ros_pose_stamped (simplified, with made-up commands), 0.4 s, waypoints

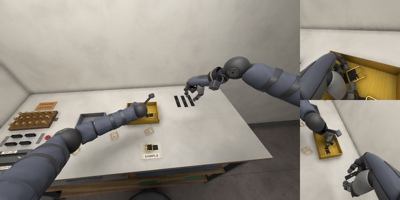R 536 -200 221, 0 0 -100, 70 71 0, 12, tips 15 28 124, 16 66 125, 6 44 74, -10 40 66, -22 39 60. L 624 63 0, 28 -26 -92, -68 -73 0, 21, tips 18 -21 107, 17 -70 108, 6 -45 63, -10 -43 56, -22 -42 51. Base. Head 0 46. Camera 130 0 620, 69 0 -72, 0 -100 0
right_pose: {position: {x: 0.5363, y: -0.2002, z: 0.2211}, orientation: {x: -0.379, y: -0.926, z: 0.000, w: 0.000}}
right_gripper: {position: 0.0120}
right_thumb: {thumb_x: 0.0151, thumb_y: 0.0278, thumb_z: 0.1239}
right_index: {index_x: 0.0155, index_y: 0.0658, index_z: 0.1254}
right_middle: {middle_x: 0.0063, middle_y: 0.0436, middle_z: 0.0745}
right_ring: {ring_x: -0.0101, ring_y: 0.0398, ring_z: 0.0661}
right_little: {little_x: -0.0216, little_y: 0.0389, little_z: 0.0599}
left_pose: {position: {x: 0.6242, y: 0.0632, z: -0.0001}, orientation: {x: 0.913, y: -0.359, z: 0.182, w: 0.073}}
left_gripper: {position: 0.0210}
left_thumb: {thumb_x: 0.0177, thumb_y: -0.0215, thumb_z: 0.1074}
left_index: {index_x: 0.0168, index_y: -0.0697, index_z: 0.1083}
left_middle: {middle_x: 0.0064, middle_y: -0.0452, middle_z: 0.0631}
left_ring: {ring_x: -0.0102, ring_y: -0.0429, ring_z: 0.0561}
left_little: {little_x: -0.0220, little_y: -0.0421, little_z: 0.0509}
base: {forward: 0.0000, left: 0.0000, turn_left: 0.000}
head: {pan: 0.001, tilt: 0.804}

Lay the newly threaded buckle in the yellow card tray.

right_pose: {position: {x: 0.5366, y: -0.2002, z: 0.2210}, orientation: {x: -0.379, y: -0.926, z: 0.000, w: 0.001}}
right_gripper: {position: 0.0122}
right_thumb: {thumb_x: 0.0152, thumb_y: 0.0275, thumb_z: 0.1239}
right_index: {index_x: 0.0154, index_y: 0.0661, index_z: 0.1254}
right_ring: {ring_x: -0.0101, ring_y: 0.0398, ring_z: 0.0660}
right_little: {little_x: -0.0217, little_y: 0.0389, little_z: 0.0597}
left_pose: {position: {x: 0.6244, y: 0.0631, z: -0.0009}, orientation: {x: 0.913, y: -0.359, z: 0.182, w: 0.074}}
left_gripper: {position: 0.0285}
left_thumb: {thumb_x: 0.0154, thumb_y: -0.0171, thumb_z: 0.1071}
left_index: {index_x: 0.0163, index_y: -0.0768, index_z: 0.1079}
left_middle: {middle_x: 0.0064, middle_y: -0.0432, middle_z: 0.0740}
left_ring: {ring_x: -0.0103, ring_y: -0.0409, ring_z: 0.0627}
left_little: {little_x: -0.0210, little_y: -0.0402, little_z: 0.0558}
